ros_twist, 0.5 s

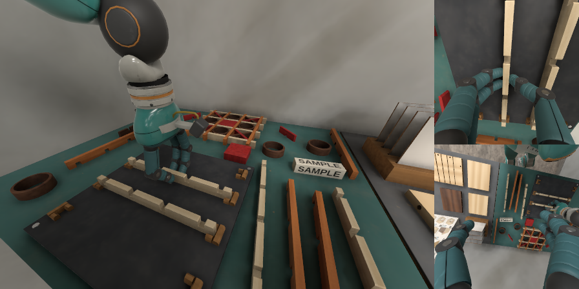R 319 -151 1246, 0 0 -100, 1 100 0, 113, tips 0 -66 146, 12 64 147, -12 64 147. L 421 145 852, 8 -1 -100, -97 25 -8, 6, tips 0 11 145, 12 -12 146, -12 -12 146. Base. Head 10 30. Camera 197 15 1059, 85 15 -50, 17 -99 0

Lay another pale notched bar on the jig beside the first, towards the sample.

right_twist: {linear: {x: 0.001, y: 0.000, z: -0.153}, angular: {x: 0.02, y: 0.00, z: -0.08}}
right_gripper: {position: 0.082}
right_thumb: {thumb_x: 0.000, thumb_y: 0.020, thumb_z: 0.000}
right_index: {index_x: 0.000, index_y: -0.035, index_z: 0.000}
right_middle: {middle_x: 0.000, middle_y: -0.035, middle_z: 0.000}
left_twist: {linear: {x: 0.022, y: 0.021, z: 0.088}, angular: {x: 0.00, y: 0.00, z: 0.00}}
left_gripper: {position: 0.021}
left_thumb: {thumb_x: 0.000, thumb_y: 0.018, thumb_z: 0.001}
left_index: {index_x: 0.000, index_y: -0.015, index_z: 0.001}
left_middle: {middle_x: 0.000, middle_y: -0.015, middle_z: 0.001}
cmd_vel: {linear: {x: 0.000, y: 0.000}, angular: {z: 0.000}}
head: {pan: 0.00, tilt: 0.00}
